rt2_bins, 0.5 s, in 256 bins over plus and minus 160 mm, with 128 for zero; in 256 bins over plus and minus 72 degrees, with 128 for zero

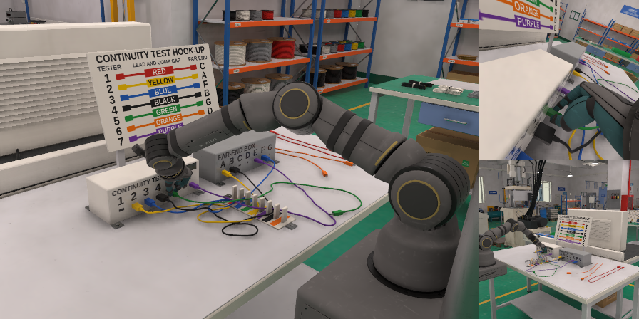R 651 66 39, 43 1 -90, 4 -100 1, 0, tips 10 31 103, 13 49 106, 5 38 53. Base. Camera -137 670 525, 63 -68 -37, -72 -69 3

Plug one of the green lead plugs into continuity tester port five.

0 124 127 128 128 128 128 255 123 119 133 125 139 134 128 128 128 128 128 128
